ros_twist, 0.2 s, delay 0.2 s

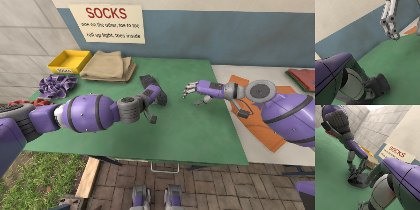R 458 -150 902, 20 37 -91, 43 80 42, 41, tips 15 19 124, 21 75 125, 4 75 125, -13 76 122. L 498 -5 853, 36 -22 -91, -82 40 -42, 6, tips 15 -32 126, 19 -53 126, 4 -52 126, -13 -48 122. Base. Head 0 55. Camera 166 0 1277, 57 0 -82, 0 -100 0

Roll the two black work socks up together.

right_twist: {linear: {x: 0.000, y: 0.000, z: 0.000}, angular: {x: 0.00, y: 0.00, z: 0.00}}
right_gripper: {position: 0.041}
right_thumb: {thumb_x: 0.000, thumb_y: 0.000, thumb_z: 0.000}
right_index: {index_x: 0.000, index_y: 0.000, index_z: 0.000}
right_middle: {middle_x: 0.000, middle_y: 0.000, middle_z: 0.000}
right_ring: {ring_x: 0.000, ring_y: 0.000, ring_z: 0.000}
left_twist: {linear: {x: -0.016, y: 0.002, z: 0.017}, angular: {x: -0.08, y: 0.32, z: 0.20}}
left_gripper: {position: 0.000}
left_thumb: {thumb_x: 0.000, thumb_y: 0.000, thumb_z: 0.000}
left_index: {index_x: 0.000, index_y: 0.000, index_z: 0.000}
left_middle: {middle_x: 0.000, middle_y: 0.000, middle_z: 0.000}
left_ring: {ring_x: 0.000, ring_y: 0.000, ring_z: 0.000}
cmd_vel: {linear: {x: 0.000, y: 0.000}, angular: {z: 0.00}}
head: {pan: 0.00, tilt: 0.00}
